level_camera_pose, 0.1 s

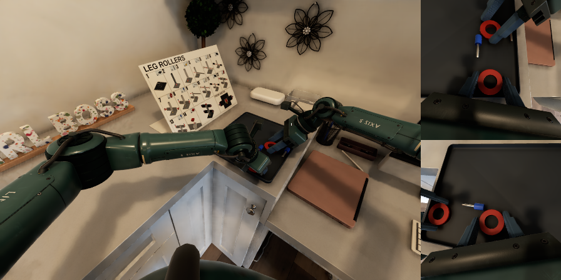R 227 422 475, -53 83 20, 33 -1 94, 52. L 149 423 377, 43 82 37, 65 1 -76, 52. Base. Head -7 40. Camera 442, 0 64 77, 100 0 0
R557606369447583520533499594052 L537606344543582537565501424052 B500500500 E500500

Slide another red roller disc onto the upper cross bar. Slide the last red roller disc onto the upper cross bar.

R557602369447582519534500594042 L537600344543582537566500424042
